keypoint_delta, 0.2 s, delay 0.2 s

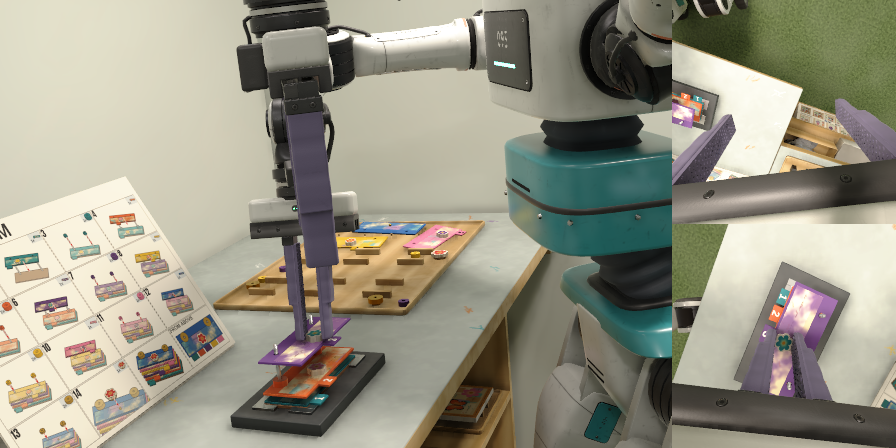R -70 372 1010, -3 98 -19, -99 0 15, 21. L -37 172 704, 0 100 0, 8 0 -100, 128. Base. Camera 462, -3 23 97, 99 11 0

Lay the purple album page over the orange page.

R500507500496500501504500499 B500500500
